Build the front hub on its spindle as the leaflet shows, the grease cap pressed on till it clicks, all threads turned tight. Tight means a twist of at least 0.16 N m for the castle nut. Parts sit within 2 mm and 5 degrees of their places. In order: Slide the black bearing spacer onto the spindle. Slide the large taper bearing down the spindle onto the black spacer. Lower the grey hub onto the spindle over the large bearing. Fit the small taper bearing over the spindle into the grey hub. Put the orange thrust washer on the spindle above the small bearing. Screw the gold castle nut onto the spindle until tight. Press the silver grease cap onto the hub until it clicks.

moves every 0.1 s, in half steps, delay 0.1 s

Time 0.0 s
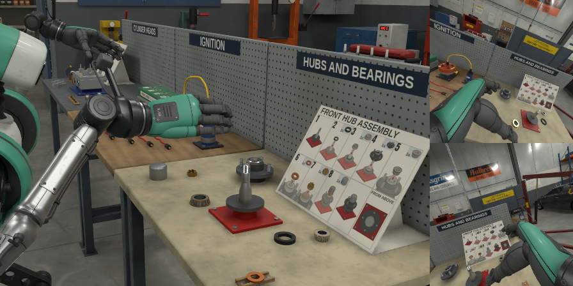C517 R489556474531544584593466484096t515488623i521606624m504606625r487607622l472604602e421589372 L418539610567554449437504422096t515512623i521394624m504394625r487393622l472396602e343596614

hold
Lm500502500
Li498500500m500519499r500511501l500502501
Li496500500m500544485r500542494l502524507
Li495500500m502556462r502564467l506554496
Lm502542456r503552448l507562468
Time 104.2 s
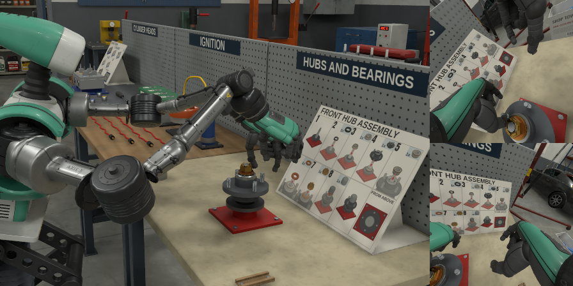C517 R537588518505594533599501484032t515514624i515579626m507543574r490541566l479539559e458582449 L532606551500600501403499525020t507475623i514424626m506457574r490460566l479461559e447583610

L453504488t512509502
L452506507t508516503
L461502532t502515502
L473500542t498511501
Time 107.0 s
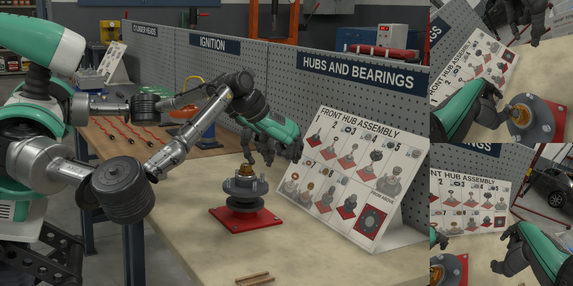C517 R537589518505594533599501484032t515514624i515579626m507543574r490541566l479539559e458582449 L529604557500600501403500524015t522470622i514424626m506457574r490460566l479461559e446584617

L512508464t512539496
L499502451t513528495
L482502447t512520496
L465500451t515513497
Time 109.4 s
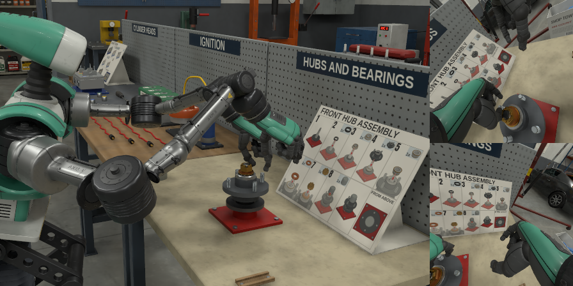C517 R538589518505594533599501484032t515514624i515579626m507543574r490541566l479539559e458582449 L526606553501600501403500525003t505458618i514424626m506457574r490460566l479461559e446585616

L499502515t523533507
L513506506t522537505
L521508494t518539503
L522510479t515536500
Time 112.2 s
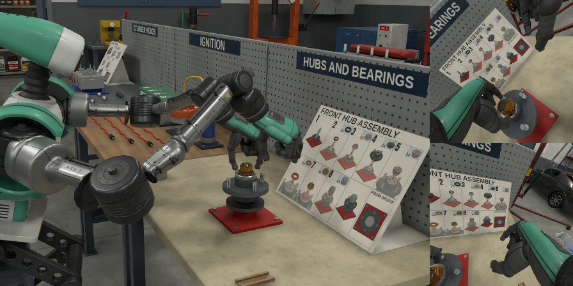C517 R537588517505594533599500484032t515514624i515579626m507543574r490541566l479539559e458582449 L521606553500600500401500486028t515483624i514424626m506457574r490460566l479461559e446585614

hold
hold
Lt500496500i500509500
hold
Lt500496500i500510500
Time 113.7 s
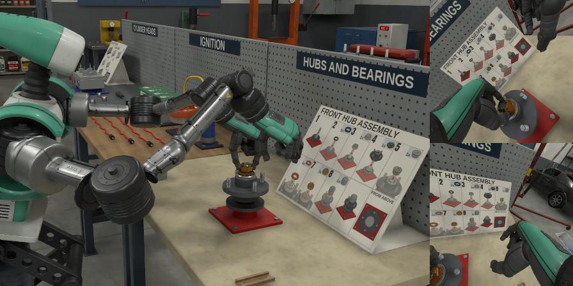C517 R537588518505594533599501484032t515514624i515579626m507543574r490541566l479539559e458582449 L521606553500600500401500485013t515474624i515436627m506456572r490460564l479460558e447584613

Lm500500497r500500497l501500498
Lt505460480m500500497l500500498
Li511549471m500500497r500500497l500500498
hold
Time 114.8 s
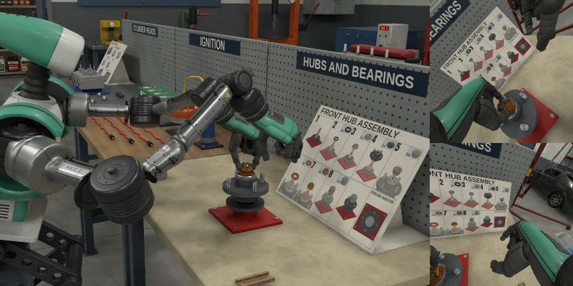C517 R537588518505594533599500484032t515514624i515579626m507543574r490541566l479539559e458582449 L521606553500600500401500485012t515472624i515434626m507456563r490459557l479459552e447585613

L500498500501536502500e495500521
L499498498500536500500r500498499
L499498498500534500500
L499498498498534501500
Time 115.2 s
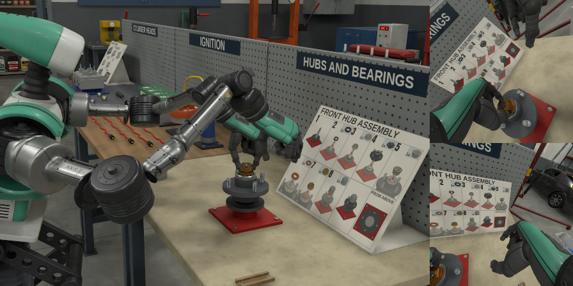C517 R537588518505594533599500484032t515514624i515579626m507543574r490541566l479539559e458582449 L521606553500600500400500507012t516472624i515434626m507455563r490458556l478458551e446585617

L499498498499534503500
L499498498501536502500
L499498498500536500500
L499498498500534500500
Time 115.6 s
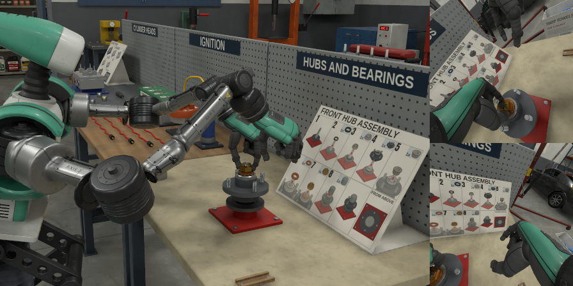C517 R537588518505594533599500484032t515514624i515579626m507543574r490541566l479539559e458582449 L521606553499600500405499531012t516472624i515434626m507455563r490457556l478458551e445587620

L499498498500534500500
L499498498501534502500
L499498498501534502500
L499498498501534502500
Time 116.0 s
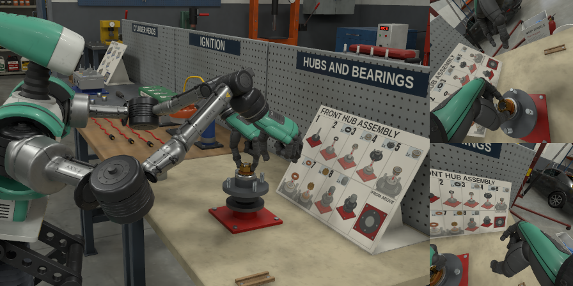C517 R537588518505594533599500484032t515514624i515579626m507543574r490541566l479539559e458582449 L521606553500600500415500553012t516472624i515434626m507455563r490457556l478458551e444588621

L499498498500536500500
L499498498500536500500
L499498498501534502500
L499498498501534502500
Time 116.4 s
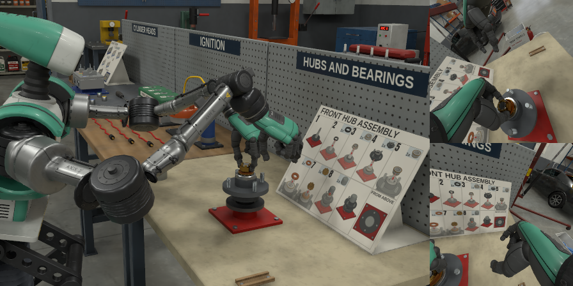C517 R537588518505594533599500484032t515514624i515579626m507543574r490541566l479539559e458582449 L521606553500600500431500572012t516472624i515434626m507455563r490457556l478458551e445588620

L499498498501534502500
L499498498501534502500
L499498498501534502500
L500498500500536500500
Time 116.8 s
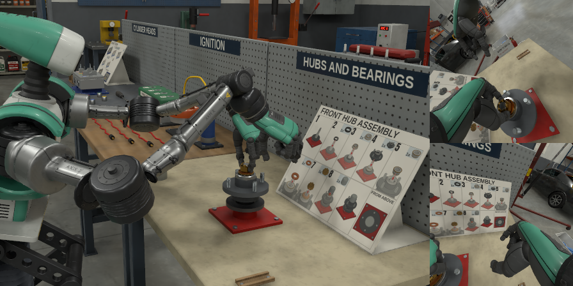C517 R537588518505594533599500484032t515514624i515579626m507543574r490541566l479539559e458582449 L521606553499600500450500586013t516473624i515435626m507455563r490457556l478458551e446587616

L500498500500536500500
L498496501502532499500
L500496500503520501500
hold
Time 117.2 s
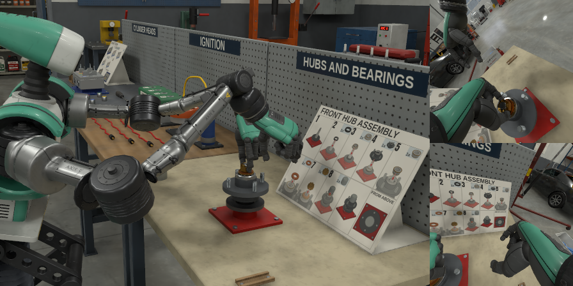C517 R537588518505594533599500484032t515514624i515579626m507543574r490541566l479539559e458582449 L521606553500600499472501596012t517473624i515435626m507455563r490457556l478458551e447585611

hold
L498498501
hold
hold
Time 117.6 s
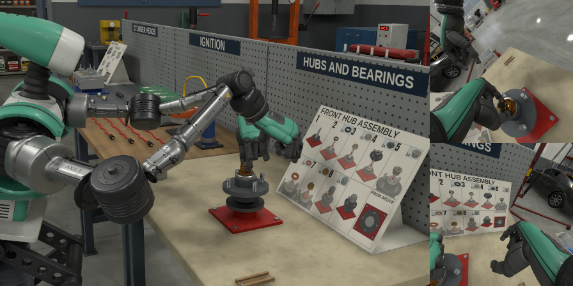C517 R537588518505594533599500484032t515514624i515579626m507543574r490541566l479539559e458582449 L521606553499600500475500597013t517473624i515435626m507455563r490457556l478458551e447584610

hold
hold
L498496501
Lt502460480
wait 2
Lt501478493i505527490
Lt501500500i500501500
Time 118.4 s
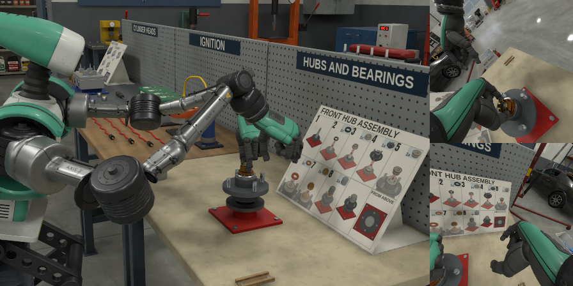C517 R537588517505594533599501484032t515514624i515579626m507543574r490541566l479539559e458582449 L521606553499600500475500597012t516472624i515434626m507455563r490457556l478458551e447584610

Lt501501500i499499500
Lt501501500i497498500
Lt501501499i499498499
Lt501502499i500498499
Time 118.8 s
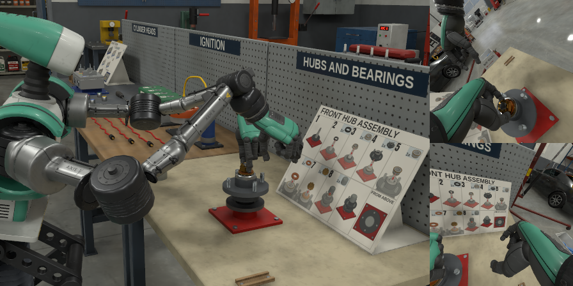C517 R537588517505594533599500484032t515514624i515579626m507543574r490541566l479539559e458582449 L521606553499600500475500597016t516475624i515432627m507455563r490457556l478458551e447584610

Lt500507500i500493499m500501504r500502504l500501503
Lt499507500i500492499m500501506r500501503
Lt498505501i500495500m500500506r500502507l501502506
Lm500500506r500500504l500501503
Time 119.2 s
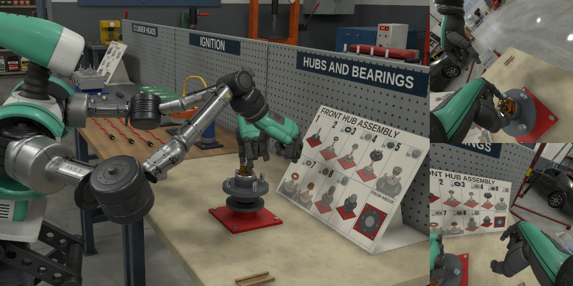C517 R537588517505594533599500484032t515514624i515579626m507543574r490541566l479539559e458582449 L521606553499600500475500597024t517480624i515426625m507456566r490458558l478459553e447584610

Lm500500506r500500504l500500503
Lr500500502l500500502
Lr500500502
Lr500500502
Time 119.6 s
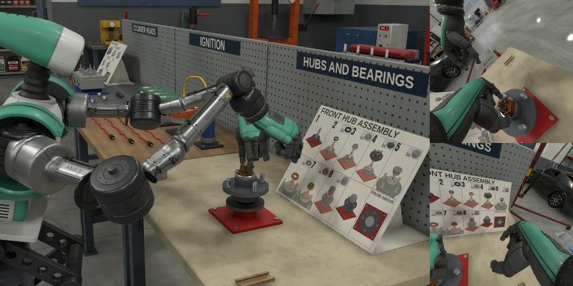C517 R537588517505594533599500484032t515514624i515579626m507543574r490541566l479539559e458582449 L521606553499600500475500597027t515482624i515424626m507456573r490459563l478460557e447584610

Lr500500502l501500501
Lr500501501
L500500500500496500500r500501501
L498500501500486500500l500501501
L498500501499476498500e496508529
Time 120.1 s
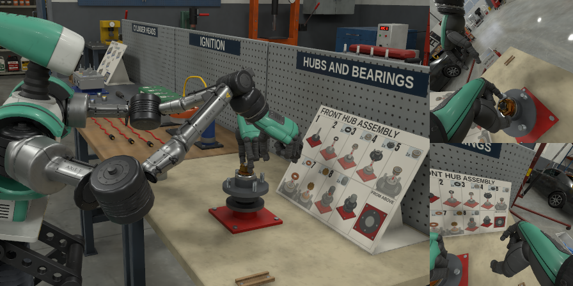C517 R537588517505594533599500484032t515514624i515579626m507543574r490541566l479539559e458582449 L521606553499600500473500596027t515482624i515424626m507456574r490459566l479460559e447584610

L498498501499468498500
L498500501500464500500
L499500498500464500500
L499500498499464498500
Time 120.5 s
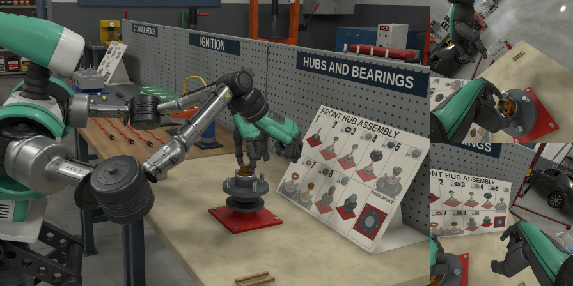C517 R537588518505594533599500484032t515514624i515579626m507543574r490541566l479539559e458582449 L521606553499600500452499588027t515482624i515424626m507456574r490460566l478461560e446586616

L500498500499462498500
L498500501498462501500
L500498500498464501500
L499498498499464498500
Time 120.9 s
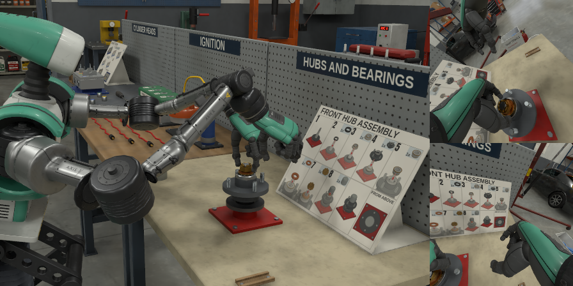C517 R537588518505594533599500484032t515514624i515579626m507543574r490541566l479539559e458582449 L521606553499600500431500572027t515482624i515424626m507456574r490460566l478461560e445587620

L500498500501464497500
L498500501500462500500
L500500500500462500500
L500498500500464500500e500490500
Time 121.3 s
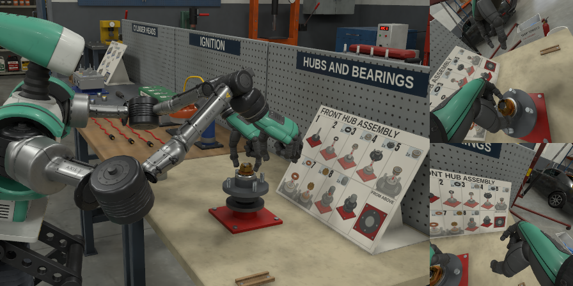C517 R537588517505594533599500484032t515514624i515579626m507543574r490541566l479539559e458582449 L521606553499600500415500552027t515482624i515424626m507456574r490460566l478461560e444587621

L500498500500464500500
L498498501499464498500
L497500499500464500500
L500498500500468500500
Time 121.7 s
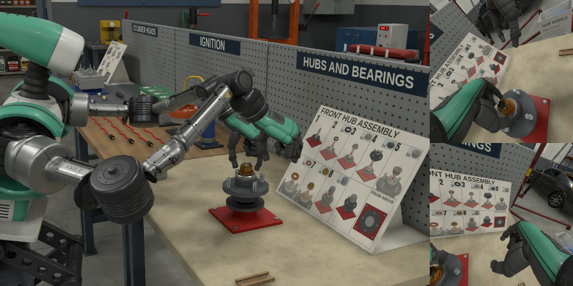C517 R537588517505594533599500484032t515514624i515579626m507543574r490541566l479539559e458582449 L521606553500600500404500529027t515482624i515424626m507456574r490460566l478461560e445586621

L500498500500474500500
L500500500502482499500
hold
hold
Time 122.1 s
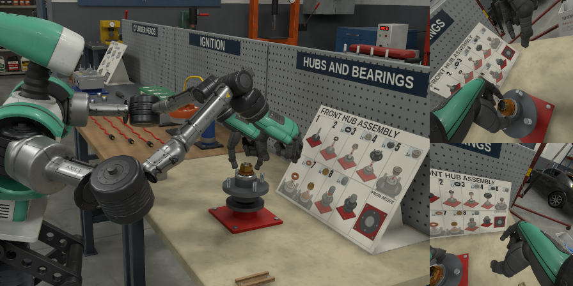C517 R537588517505594533599500484032t515514624i515579626m507543574r490541566l479539559e458582449 L521606553499600500401499512027t515482624i515424626m507456574r490460566l478461560e445585618

hold
hold
hold
L499500498
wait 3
L498500501500508500500t500495500i500506500
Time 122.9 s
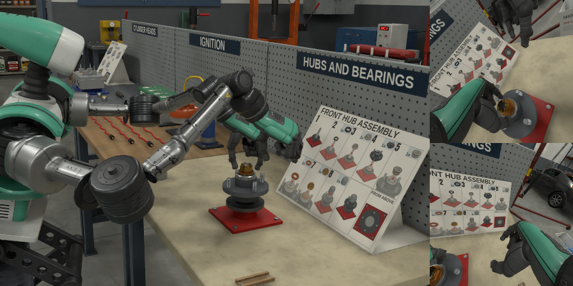C517 R537588517505594533599500484032t515514624i515579626m507543574r490541566l479539559e458582449 L521606553499600500401499512027t515482624i515424626m507456574r490460566l478461560e445585618

L498500501500514500500
L499500503500512500500t500495500i500506500
Lt500496500i500507500
L500500500t500496500i500506500
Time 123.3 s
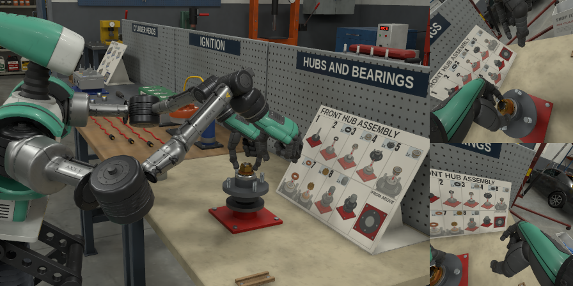C517 R537588517505594533599500484032t515514624i515579626m507543574r490541566l479539559e458582449 L521606553499600500402499519020t515478624i515430626m507456574r490460566l478461560e445585619

Lt500496500
Lt500495500i501501499
Lt501492498i502511497
Lt502475492i505528490m500500498r500500497l501499498
Lt505461482i508541479m500500497
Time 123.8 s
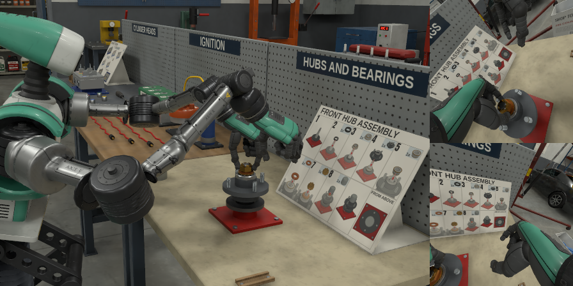C517 R537588518505594533599500484032t515514624i515579626m507543574r490541566l479539559e458582449 L521606553499600500402499519015t515474625i515433626m507456574r490460566l478461560e445585619

Lt505458479i508544475r500500497l501500497
Lt506458479m500500497r500500497l500500497
Lm500500497r500500497
Lm500500497r500500497l500500498
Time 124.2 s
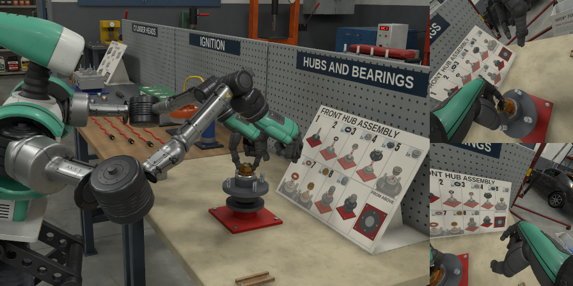C517 R537588517505594533599500484032t515514624i515579626m507543574r490541566l479539559e458582449 L521606553499600500402499519012t515472624i515434625m507456571r490460563l479461556e445586619

L500498500500506500500m500500497r500500497l501499498
L500498500500518500500
L499498498498526501500m500500497r500499497l500499498
L499498498498528501500
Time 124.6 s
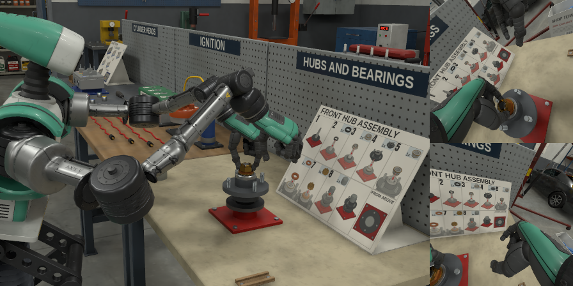C517 R537588517505594533599500484032t515514624i515579626m507543574r490541566l479539559e458582449 L521606553500600500403499525012t516472624i515434625m507456567r490460559l479460554e445586620

L499498498500530500500m500500497l500499498
L499498498500530500500
L499498498500530500500m500499498r499499499l500499499
L499498498501530502500
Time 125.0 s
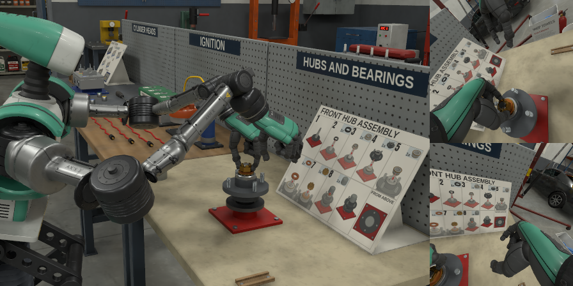C517 R537588518505594533599500484032t515514624i515579626m507543574r490541566l479539559e458582449 L521606553500600500410500544012t517472624i515434625m507456564r490459557l479459552e444587621

L499498498501530502500e499496503
L499500498500530500500t503460480r500498499
L499498498500530500500
L499498498500530500500
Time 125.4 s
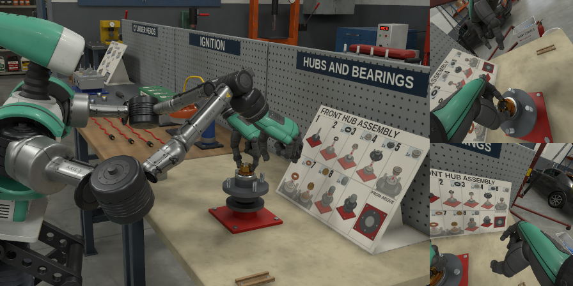C517 R537588518505594533599500484032t515514624i515579626m507543574r490541566l479539559e458582449 L521606553500600500421500562012t517472624i515434625m507455563r490458556l478458551e444587621

L499498498501530502500
L499498498501530502500
L499498498500528500500
L499498498500528500500
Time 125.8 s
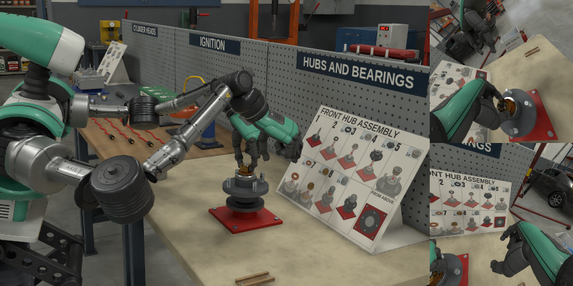C517 R537588518505594533599500484032t515514624i515579626m507543574r490541566l479539559e458582449 L521606553499600500436500577012t516472624i515434625m507455563r490457556l478458551e445587619

L497498499500530500500
L499498498501530502500
L499498498501530502500
L497498499500530500500
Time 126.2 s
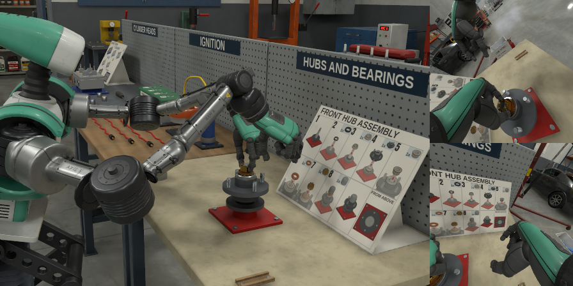C517 R537588518505594533599500484032t515514624i515579626m507543574r490541566l479539559e458582449 L521606553500600500453500588012t518472624i515434625m507455563r490457556l478458551e446586617

L497498499500530500500
L497498499501530502500
L497498499503526501500
L496498500502520499500t498460480
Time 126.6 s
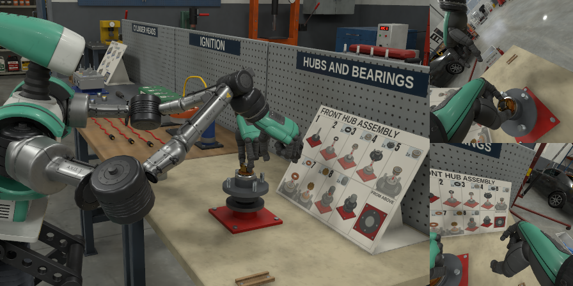C517 R537588518505594533599501484032t515514624i515579626m507543574r490541566l479539559e458582449 L521606553499600499472501596012t521472624i515434625m507455563r490457556l478458551e447584612

L496498500500514500500
L496498500501512502500
L496496500501512502500t496460480i509544475
L496496500503510501500
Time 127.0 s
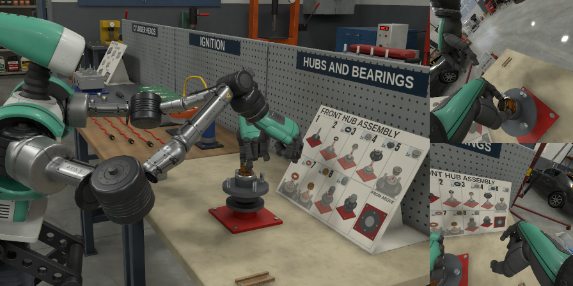C517 R537588518505594533599501484032t515514624i515579626m507543574r490541566l479539559e458582449 L521606553500600499482501598012t521471624i515434625m507455563r490457556l478458551e448582609

L496496500500508500500
hold
Lt495460480i509545475
L496498500503502501500
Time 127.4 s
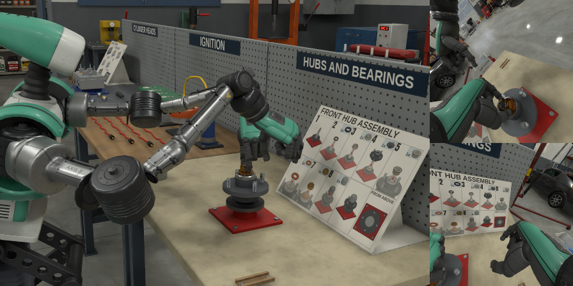C517 R537588518505594533599501484032t515514624i515579626m507543574r490541566l479539559e458582449 L521606553500600499487501599012t521471624i515434625m507455563r490457556l478458551e448581607

hold
Lt494460480
hold
Lt496478493i505525491
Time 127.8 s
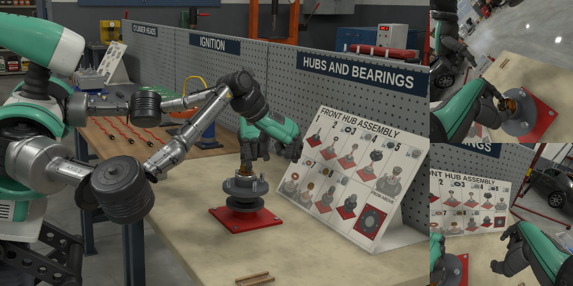C517 R537588517505594533599501484032t515514624i515579626m507543574r490541566l479539559e458582449 L521606553500600500488500599012t521471624i515434625m507455563r490457556l478458551e448581607

Lt501500500i500501500
Lt501501500i500499500
Lt500501500i498498500
L496498501t500501499i500498499
